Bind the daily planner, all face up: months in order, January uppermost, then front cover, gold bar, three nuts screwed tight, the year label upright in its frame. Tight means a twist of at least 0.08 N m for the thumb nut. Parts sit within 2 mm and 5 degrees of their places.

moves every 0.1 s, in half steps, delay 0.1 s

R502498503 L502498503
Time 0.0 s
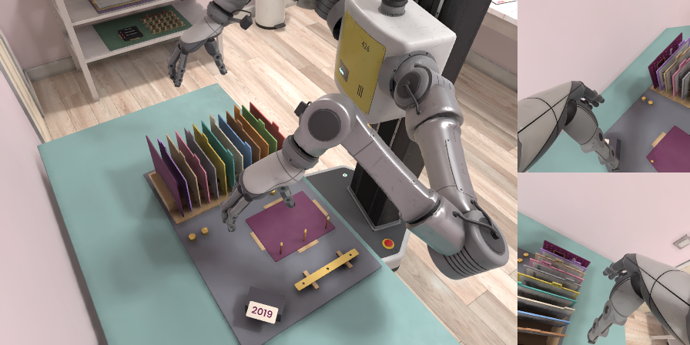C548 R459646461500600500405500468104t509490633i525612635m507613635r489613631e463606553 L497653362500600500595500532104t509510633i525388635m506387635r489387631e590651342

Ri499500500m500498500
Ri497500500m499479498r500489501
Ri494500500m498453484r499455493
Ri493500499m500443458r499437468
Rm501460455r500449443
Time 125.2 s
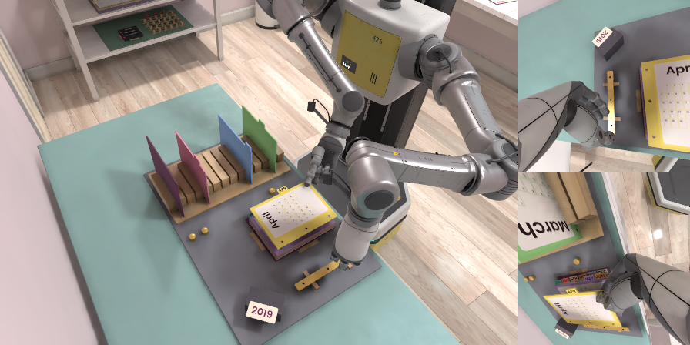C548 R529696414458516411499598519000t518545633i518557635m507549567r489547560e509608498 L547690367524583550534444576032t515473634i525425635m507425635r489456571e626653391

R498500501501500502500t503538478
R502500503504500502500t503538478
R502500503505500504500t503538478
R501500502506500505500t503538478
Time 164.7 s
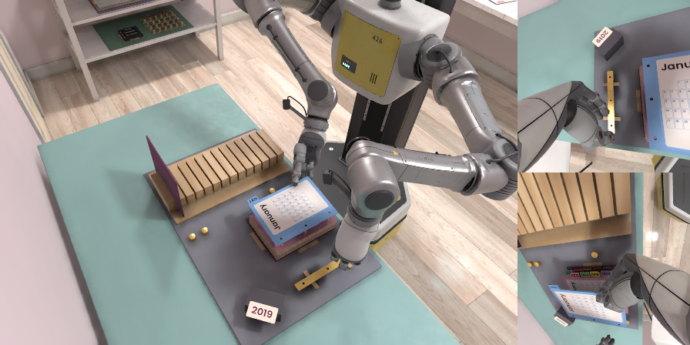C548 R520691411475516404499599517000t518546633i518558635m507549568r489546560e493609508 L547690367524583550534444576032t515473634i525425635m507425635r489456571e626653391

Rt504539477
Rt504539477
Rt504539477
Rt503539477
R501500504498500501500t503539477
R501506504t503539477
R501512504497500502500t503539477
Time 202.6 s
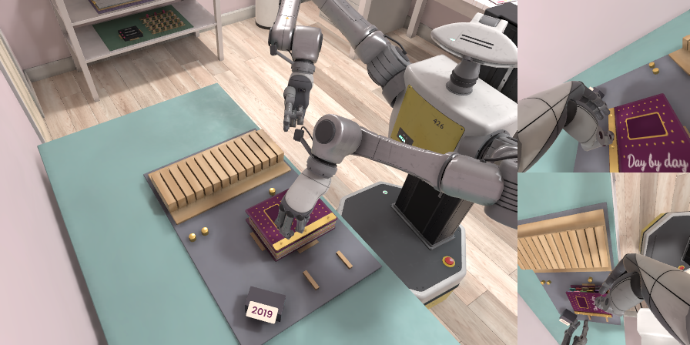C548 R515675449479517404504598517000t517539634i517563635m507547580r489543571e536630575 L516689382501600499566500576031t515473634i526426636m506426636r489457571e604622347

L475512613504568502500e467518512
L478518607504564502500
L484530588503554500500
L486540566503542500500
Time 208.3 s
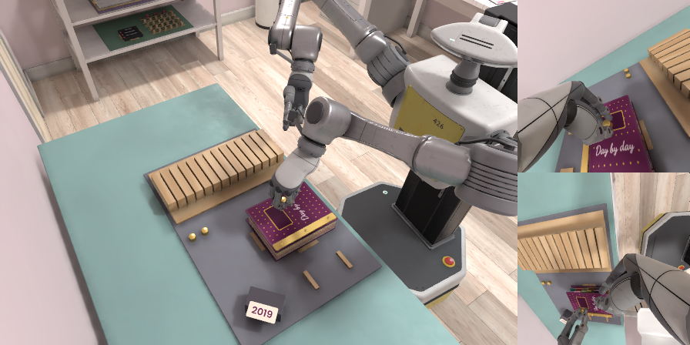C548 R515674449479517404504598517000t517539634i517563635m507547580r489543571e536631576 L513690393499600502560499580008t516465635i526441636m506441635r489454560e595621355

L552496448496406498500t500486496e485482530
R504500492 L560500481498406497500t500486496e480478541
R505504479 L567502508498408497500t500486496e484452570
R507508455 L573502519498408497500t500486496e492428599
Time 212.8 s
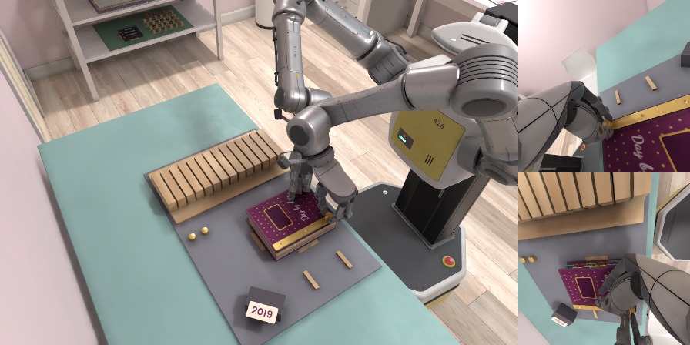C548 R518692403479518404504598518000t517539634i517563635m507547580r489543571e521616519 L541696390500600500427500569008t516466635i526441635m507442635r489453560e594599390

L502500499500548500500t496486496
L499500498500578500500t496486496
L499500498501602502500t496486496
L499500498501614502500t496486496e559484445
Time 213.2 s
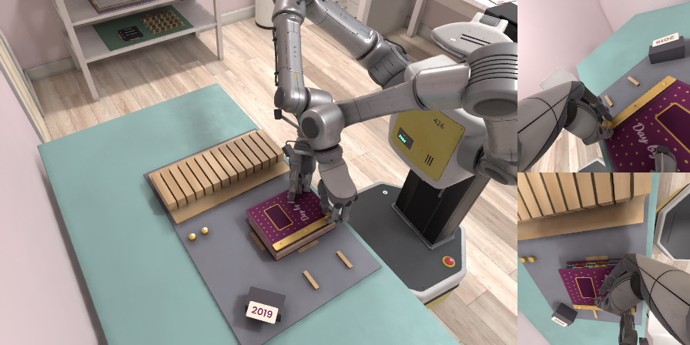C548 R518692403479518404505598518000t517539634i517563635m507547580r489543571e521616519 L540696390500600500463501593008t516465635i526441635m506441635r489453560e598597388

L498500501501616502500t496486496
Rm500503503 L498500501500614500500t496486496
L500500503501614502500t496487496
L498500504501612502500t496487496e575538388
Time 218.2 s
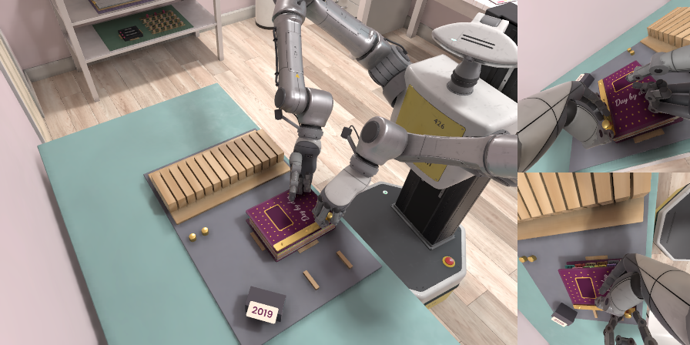C548 R518692403479518404505598518000t517539634i517563635m506547580r489543571e521616519 L540696390500600502566499575026t515471634i525428635m507428635r489457571e620607351

L503498500496384498500
L503498500496384498500e425482598
L503500500498386497500
L504498502498388497500
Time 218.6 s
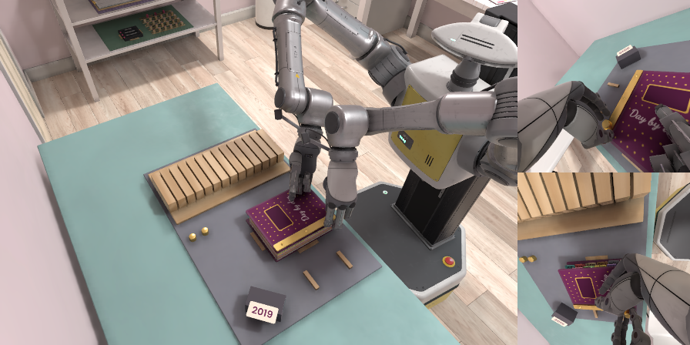C548 R518692403479518404505598518000t517539634i517563635m506547580r489543571e521616518 L540696390499600501488499599026t515471634i525428635m507428635r489457571e604601372

L502500503499400498500e450506560
Rm500503503 L502500503500420497500e463490583
L501498502500450497500e478486572
hold
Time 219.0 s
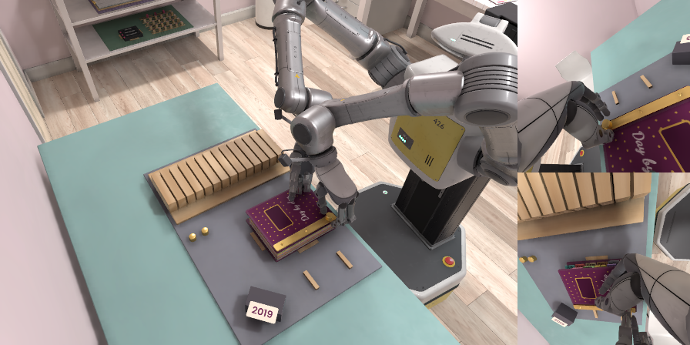C548 R518692403479518404505598518000t517539634i517563635m506547580r489543571e521616519 L541696390500600500430499571026t515471634i525428635m507428635r489457571e595600386

hold
hold
Lt500499500
Lt501495500i500504500m500504500
hold
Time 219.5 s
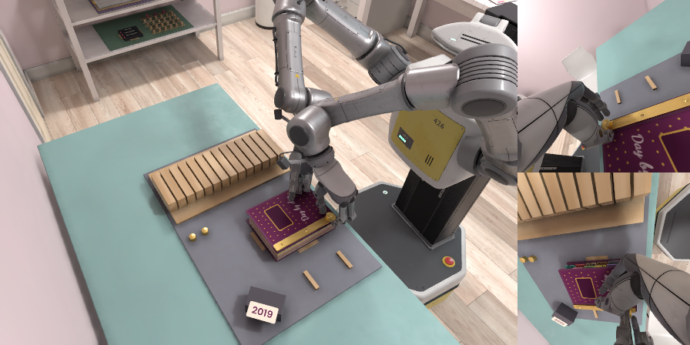C548 R518692403479518404505598518000t517539634i517563635m506547580r489543571e521616519 L541696390500600500427500568026t515470634i525428635m507428635r489457571e594599390

Lt501495500i500505500m500505500
Rm500503504 Lt501496500i500505500m500505500
Lt500501500i500505500m500505500
Lt500501500i500505500m500505500
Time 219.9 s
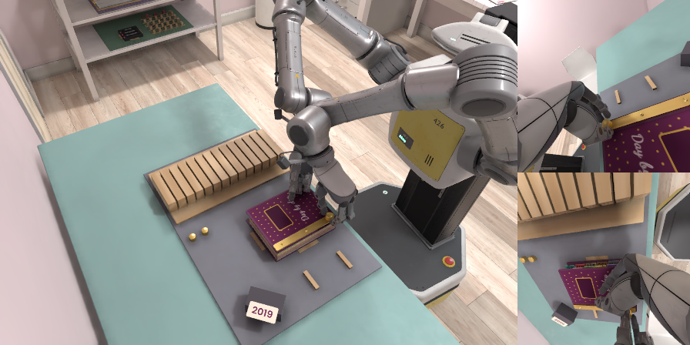C548 R518692403479518404505598517000t517539634i517563635m507547580r489543571e521616519 L541696390500600500427500568015t516466635i525434635m507434635r489457571e593599390

Rm500503503 Li500505500m500505500
Li500505500m499500500
Lt501495499i500501499m499501499
Lt501490497i499502498m500503498r500500498
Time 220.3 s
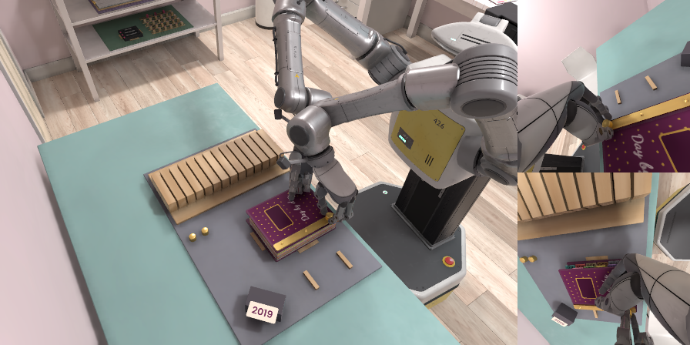C548 R518692403479518404504598518000t517539634i517563635m507547581r489543571e521616519 L541696390500600500427500568013t516467635i526439636m507438636r489457571e594599390

Lt501492498r500500497
Lt500495499m500502499r500500497
L502498499500518500500t500494499i499504499m500503499r500500497
L502498499500542500500t500493498r500500497
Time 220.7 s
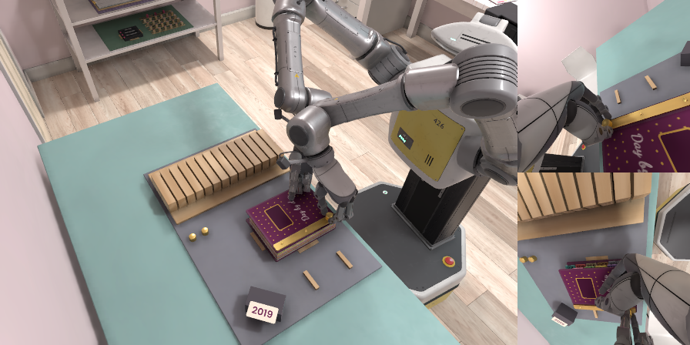C548 R518692403479518404505598518000t517539634i517563635m507547581r489543571e521616519 L541696390500600500427500568011t516465634i525438635m507438635r489457569e593599390

Rm499504502 L502498499500574500500t500493498r500500497
L502498499500598503500t500491497m499504498r500499497
L500498500500612503500t501490497i499505498r500499497e558482451
L500498500501616502500t501489497m500505498r500499497
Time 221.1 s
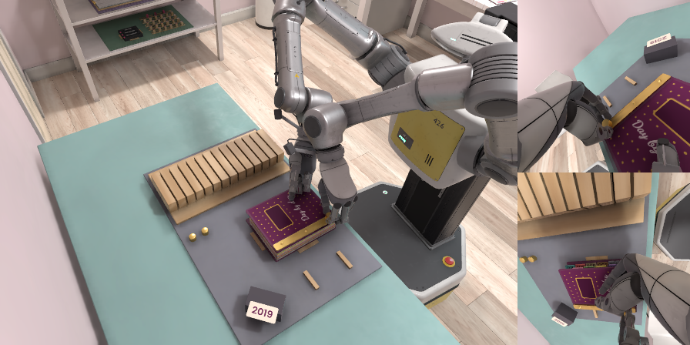C548 R518692403479518404505598517000t517539634i517563635m507547580r489543571e521616519 L541696390500600500469500595010t516465634i525438635m507438635r489456565e600596386

Rm499503504 L500498500500616500500t501489497m500504498r500499497
L500498500501614502500t500489497e574518398
L500498503501614502500t500490497r500499499
Rm500503504 L500498503503614500500t500489497r500499499e581550383
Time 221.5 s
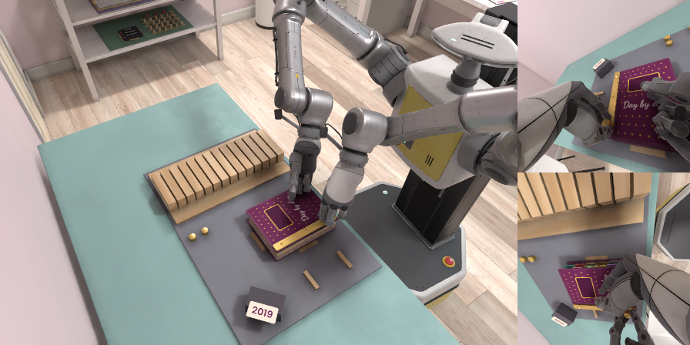C548 R518692403479518404505598518000t517539634i517563635m506547580r489543571e521616519 L540696390501600499550500587010t516464634i525439635m506439635r489455561e614596369

L501498502504610502500t500490497
L502498503504604502500t500490497e572556412
L502498503501598502500t500490497m500505498e555556429
L501498504501590502500t500490497
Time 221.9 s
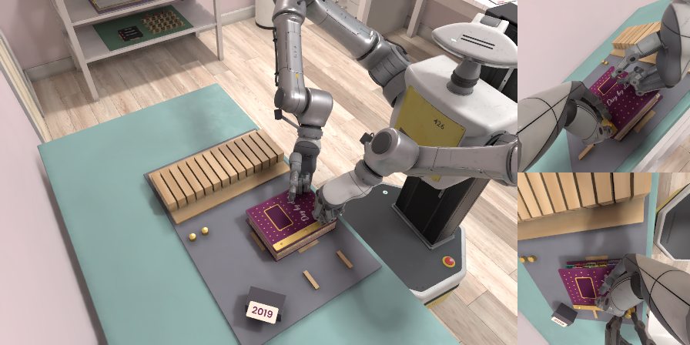C548 R518692403479519404504598518000t517539634i517563635m506547580r489543571e521616519 L540696390501600499597499523009t516464634i525438635m506438635r489454560e630607348

L500498503503582500500t500490497e522530469
L500498503503576500500t499490497e507530475
L500498503501574502500t499490497e494554460
L501498502500574500500t499490497e481572452
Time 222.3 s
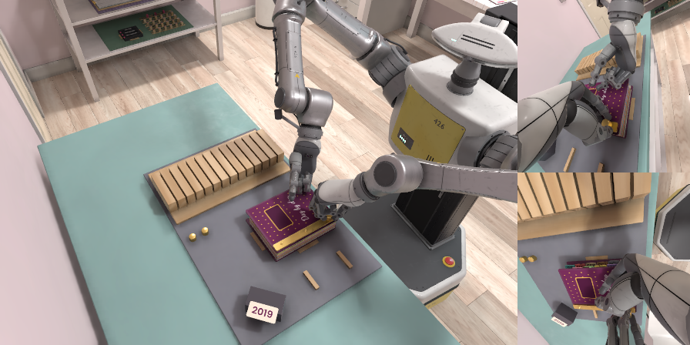C548 R518692403479518404504598518000t517539634i517563635m507547580r489543571e521616519 L540696390500600499593500462009t516464634i525439635m506439635r489454560e636614340

Rm500503503 L501498502500580497500t499489497i500504499
L502498503500588497500t499489497
L503498505502598499500t499490497
L502498503500604497500t499489497e414558497
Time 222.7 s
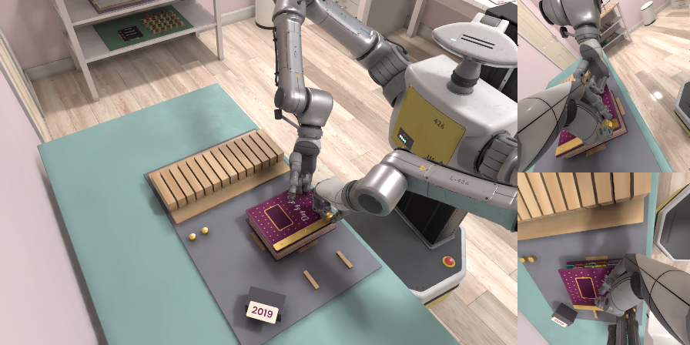C548 R518692403479518404504598518000t517539634i517563635m507547580r489543571e521616519 L540696390499600499556500417009t516464634i526439635m506439634r489454560e630629332

L502498503500610497500t499489497
L503498505500614497500t499490497e393544525
L504498502498604497500t499489497
L502498503498586497500t499489497e418518536
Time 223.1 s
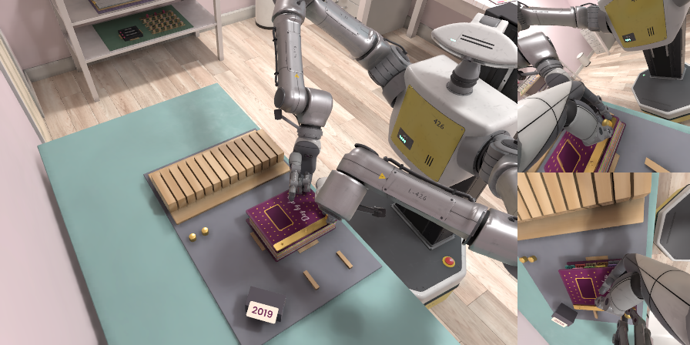C548 R518692403479519404504598518000t517539634i517563635m507547580r489543571e521616519 L541696390498600501481500402009t516465634i526439635m506439635r489454560e612640332

L504498502498558497500t499489497m500503499
L504498502498526497500t499489497
Lt499488497
Lt499488497
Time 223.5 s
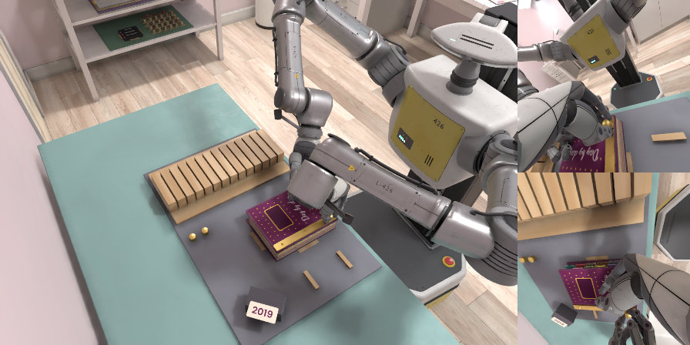C548 R518692403479519404505598518000t517539634i517563635m507547580r489543571e521616519 L541696390499600501442501419010t516465634i526440635m506440635r489454560e601643337

Lt499489497i499503499
L501498502497498500500t500495498i500501499m500501499
L501498502497494500500t500500499i501500500m500499500
L503498500499480498500t500501500i500499500
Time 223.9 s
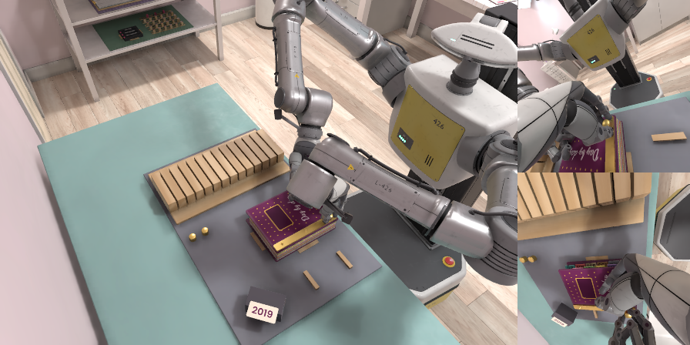C548 R518692403479518404504598518000t517539634i517563635m507547580r489543571e521616519 L541696391499600501442500418010t516465634i526439635m506439635r489454560e601643337

L503496500499460498500m500499500
L503498500499432498500t500501500i499499500m500499500e553484477
L501498502499406498500i500498500m500498500
L500498500500392500500t499504499i500494500m500494500r500501501e591462477
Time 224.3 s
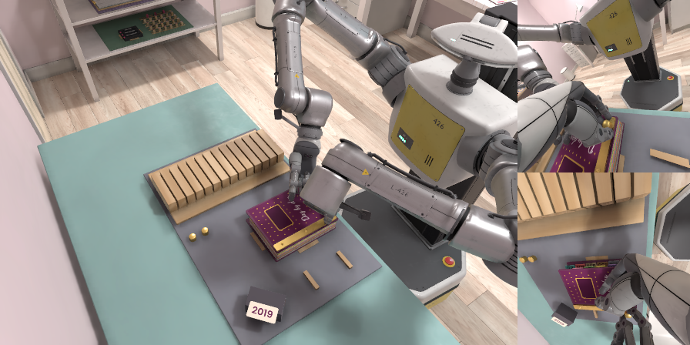C548 R518692403479518404505598518000t517539634i517563635m507547580r489543571e521616519 L541696391500600500477500403014t515468635i526438635m506438635r489454560e608641334

L502498499500390503500t499506499i500491500m500492500r500502505
L502498499500396503500t499504500m500493501r500503507
L500498500501402502500t500500501r500502507e570442512
Rm499504503 L500498500501408502500t500498500r500500506
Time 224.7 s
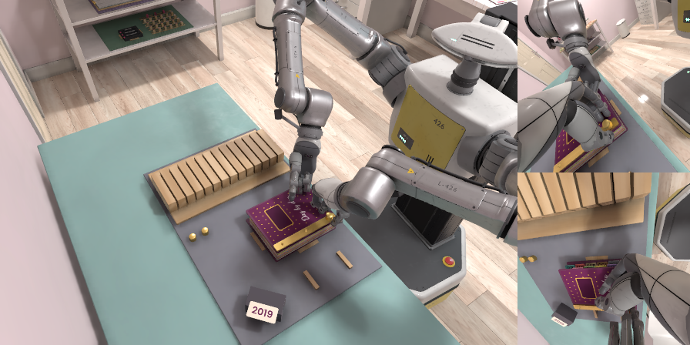C548 R518692403479518404504598518000t517539634i517563635m507547580r489543571e521616519 L540696390501600499552499414028t515473634i526429635m506429635r489457566e626632331

L501498502500416503500
L504498502500420503500t500499500r500500502
L502498503498424501500t500499500r500500501
Rm500503504 L501500502498422501500
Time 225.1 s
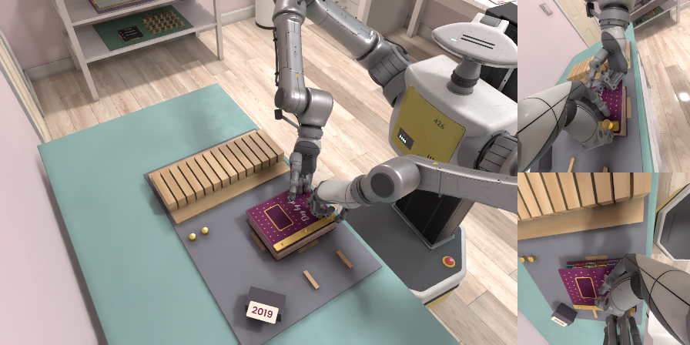C548 R518692403479518404504598518000t517539634i517563635m506547580r489543571e521616519 L540696390501600500592499460026t515471634i526429635m506429636r489457571e635619336

L498500501500418503500
L500500500500410503500e461478525
L500500500498404501500
L500498500497396500500
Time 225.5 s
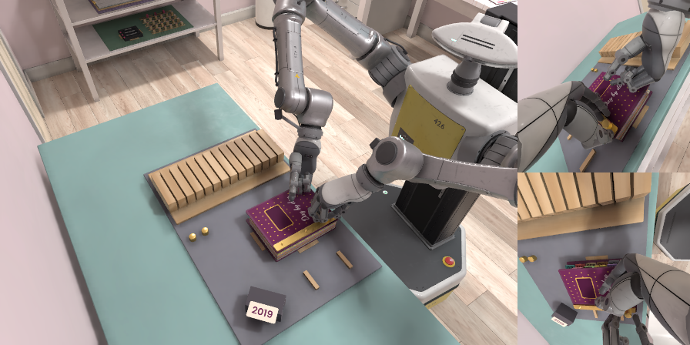C548 R518692403479518404504598518000t517539634i517563635m507547580r489543571e521616519 L540696390500600501598499521026t515470634i526429635m506429636r489456571e632615340

L500498500497392500500e415444588
L500498500497388500500
L500498500496386498500e413452612
L502498499496386498500
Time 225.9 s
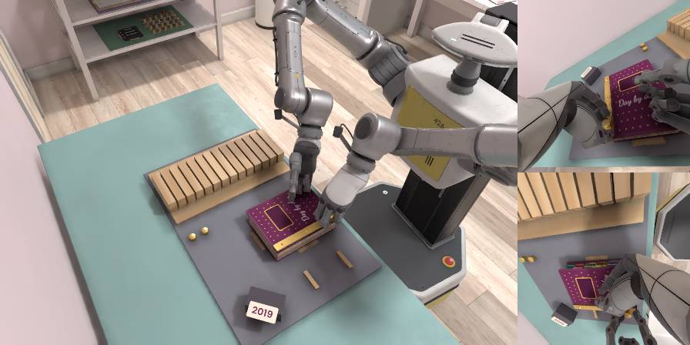C548 R518692403479518404505598518000t517539634i517563635m507547580r489543571e521616519 L540696390499600502553498585026t515470634i526429635m506429636r489456571e617605356

L503498500496386498500
L503498500496384498500
L503498500497384495500e431506576
L504498502498396497500
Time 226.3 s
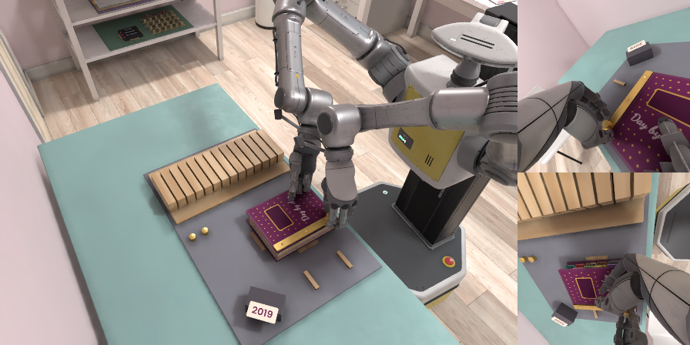C548 R518692403479518404505598518000t517539634i517563635m507547580r489543571e521616519 L540696390499600501472498596026t515470634i526429635m506429636r489456571e602600374

L502500503498416497500e460496578
L503500500498444497500e474486577
hold
L502498499500494500500
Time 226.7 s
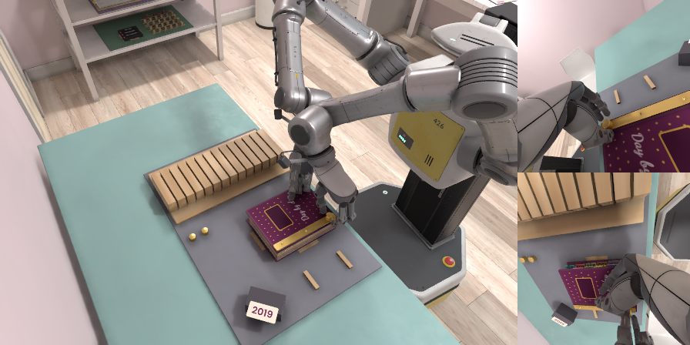C548 R518692403479518404505598518000t517539634i517563635m507547580r489543571e521616519 L541696390500600500427500569026t515470634i526429635m506429636r489456571e594599389

hold
Li500499500m500501499
Lt501497500i500502500m500504499
L502498499t501496500i500504500m500505500
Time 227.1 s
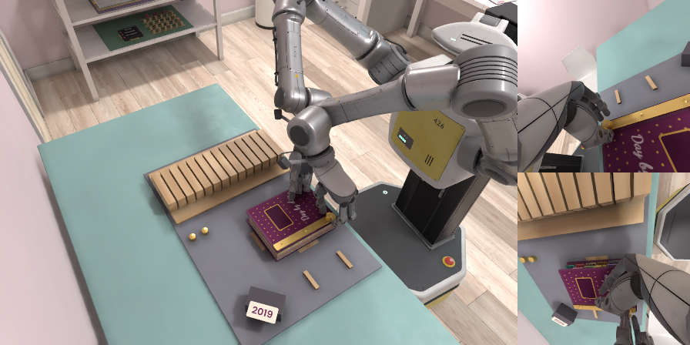C548 R518692403479518404505598518000t517539634i517563635m507547580r489543571e521616519 L541696390500600500427500568025t515470634i526428635m506430635r489456571e594599390

Lt501496500
Rm500503503 Lt501496500i500504500m500504500
Lt500501500i500504500m500505500
Li500504500m500505500
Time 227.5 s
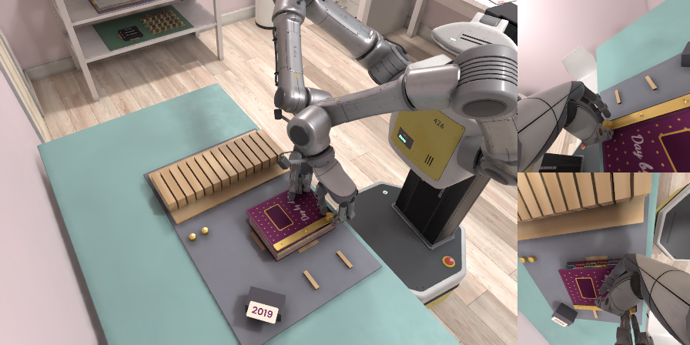C548 R518692403479518404505598518000t517539634i517563635m507547580r489543571e521616519 L541696390500600500427500568016t516467634i526433635m506435635r489456571e594599390

Li500504500m500505500
Li500504500m501500500
Li500504500
Li500504500
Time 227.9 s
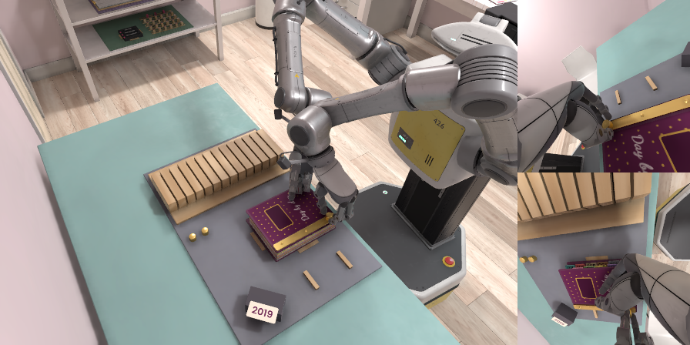C548 R518692403479518404504598518000t517539634i517563635m507547580r489543571e521616519 L541696390500600500427500568014t515468634i526438635m507438636r489456571e594599390

Rm499503503 Lt500498500i499500500m500502500
Lt501493499i499502499m499504499r500500499
Lr500500497
Lt500495499
L500500500500514500500t500494498i499503499m500503498r500500497
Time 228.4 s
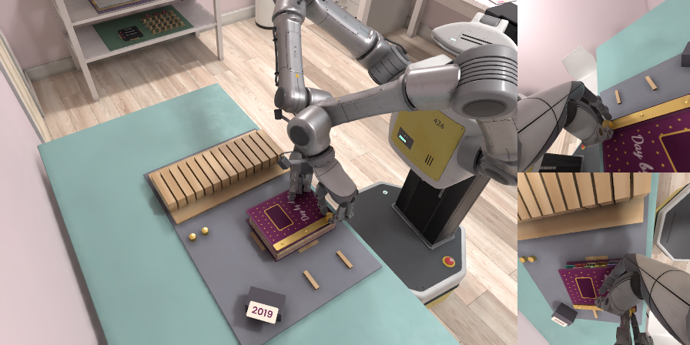C548 R518692403479518404505598518000t517539634i517563635m506547580r489543571e521616519 L541696390500600500427500568011t516466634i525439635m506439636r489456569e594599390

L502500499500538500500t500493498m500504498r500500497
L502500499500568500500t500493498r500500497e526484489
L499498498500594500500t500492498i500504498r500500497
L500498500500610500500t500491497m500504498r500499497
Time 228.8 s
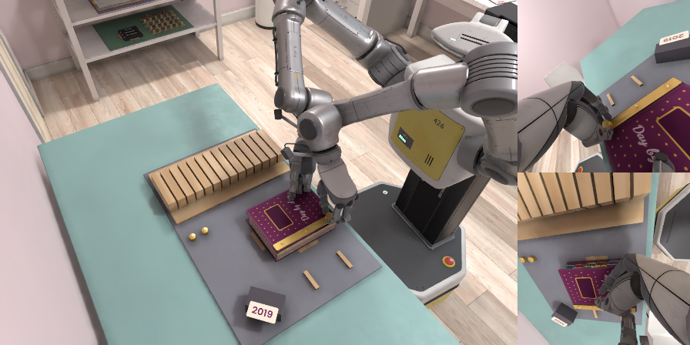C548 R518692403479518404505598518000t517539634i517563635m506547580r489543571e521616519 L541696390500600500456500590011t516466634i525439635m507439635r489456565e597597389

L500500500501614502500t500490497i499505498r500499497
L500498500501616502500t500490498m500505498r500499497e571500417
L500498500501616502500t500490498r500499498
L501498502501616502500t500490497
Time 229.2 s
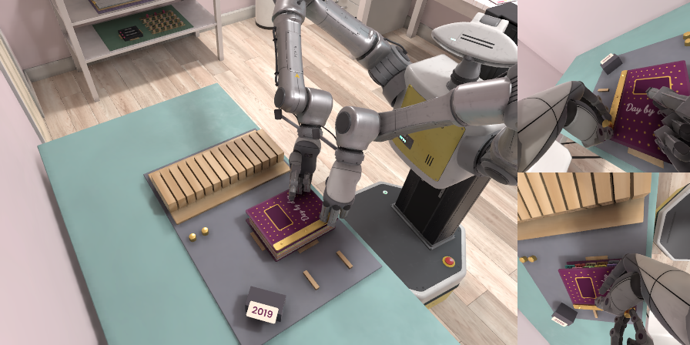C548 R518692403479518404505598518000t517539634i517563635m506547580r489543571e521616519 L540696390501600500537500593010t516466634i525439635m507440635r489455561e609595376

L501500502502614503500t500490497r500498499e580548381
L501500502502610503500t499491497
L502498503503606500500t499491497
Rm500503503 L502498503503598500500t499491497e560560423
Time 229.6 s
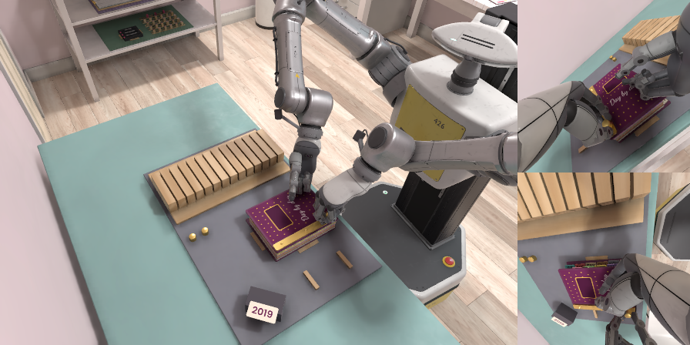C548 R518692403479518404505598518000t517539634i517563635m506547580r489543571e521616519 L540696390501600499593500536010t516465634i525439635m507439635r489453560e625603353

L502498503504592502500t499491497
L503498500504584502500t499491497e528530467
L501498502503578500500t499492498e511528475
L501498502500574500500t499492498e496550463
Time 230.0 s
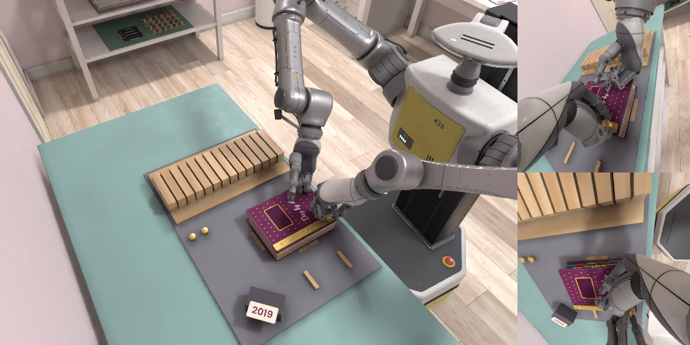C548 R518692403479518404505598518000t517539634i517563635m507547580r489543571e521616519 L540696390500600499596499472010t516465633i525438635m507439635r489453560e635612342

L501498502500574500500t498492498e485572452
L502500499502578499500t498491497
Rm500503504 L503500500502586499500t498491497
L502498503502596499500t498492498
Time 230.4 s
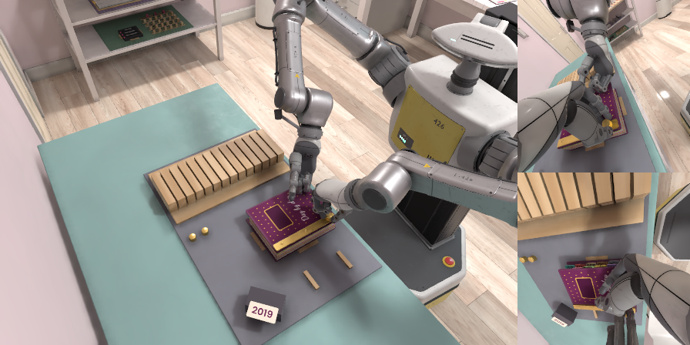C548 R518692403479518404504598518000t517539634i517563635m507547580r489543571e521616519 L540696390500600499566500425010t516465633i525438635m507439635r489453560e633625333

L504498502502604499500t498492498e418560492
Rm500503503 L503498500500608497500t498492498
L501498502499612498500t498491497e394542524
L501498502499606498500t498491497
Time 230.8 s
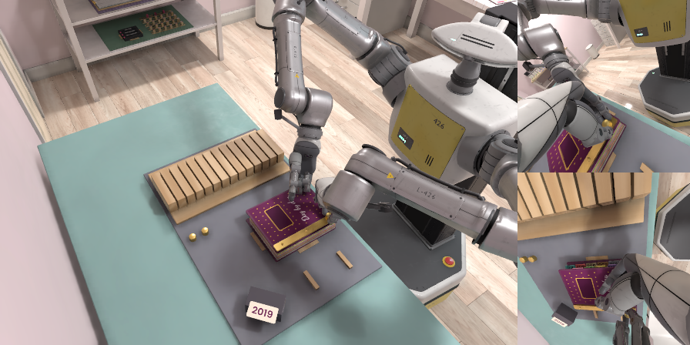C548 R518692403479518404505598518000t517539634i517563635m507547581r489543571e521616519 L541696390499600500495500400010t516465634i525439635m507439636r489453560e618637331

L503498500499590498500t498491497e417522535
L503498500499562498500t498491497
L501498502498530497500t498490498
Lt498490498i500504499
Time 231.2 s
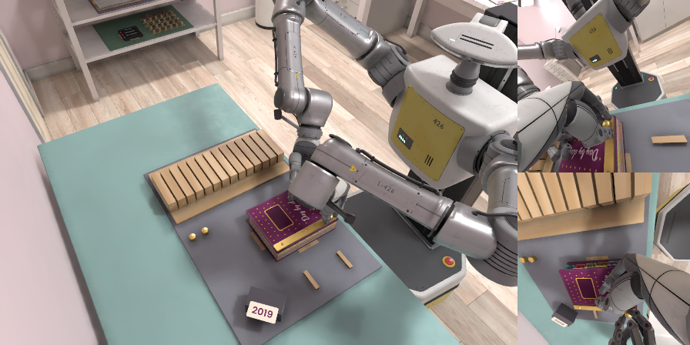C548 R518692403479518404505598518000t517539634i517563635m507547580r489543571e521616519 L541696390499600501442501418010t516466634i525440635m507440635r489453560e602642337

Rm499504503 L502498499497500500500t498490497
L502498499t498490497
L503498500498498501500t499495499i499502500m500502499
L501498502498494501500t500499500i499500500m500501500
